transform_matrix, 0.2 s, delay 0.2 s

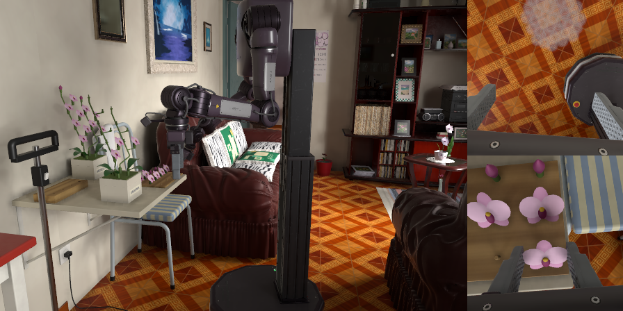R 424 -359 40, 48 -14 -87, -28 -96 0, 47. L 342 439 253, 0 0 -100, 0 -100 0, 110. Base. Camera 246 1493 542, -6 -97 -23, -100 6 0
right matrix: 0.832 -0.276 0.482 0.424 -0.238 -0.961 -0.139 -0.359 0.502 0.001 -0.865 0.040; gripper: 0.047
left matrix: 1.000 0.000 -0.002 0.342 0.000 -1.000 -0.001 0.439 -0.002 0.001 -1.000 0.253; gripper: 0.110
base: 0.000 0.000 0.000

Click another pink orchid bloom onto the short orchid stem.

right matrix: 0.833 -0.275 0.480 0.426 -0.238 -0.961 -0.139 -0.353 0.500 0.001 -0.866 0.065; gripper: 0.040
left matrix: 1.000 0.000 -0.003 0.342 0.000 -1.000 -0.002 0.439 -0.003 0.002 -1.000 0.253
